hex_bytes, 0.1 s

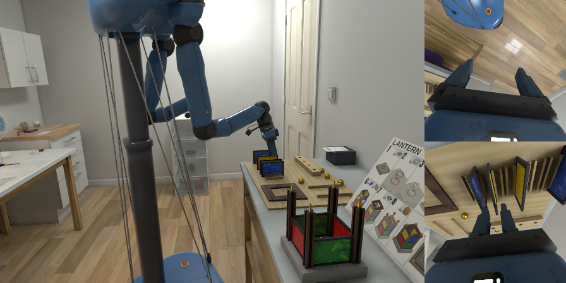R 277 397 1321, 25 97 1, -5 0 100, 26. L -73 364 1611, 0 100 0, -36 0 93, 94. Base. Camera 512, -1 24 97, 100 5 0

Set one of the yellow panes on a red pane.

824800889800800800B97800800800800800800000800800800
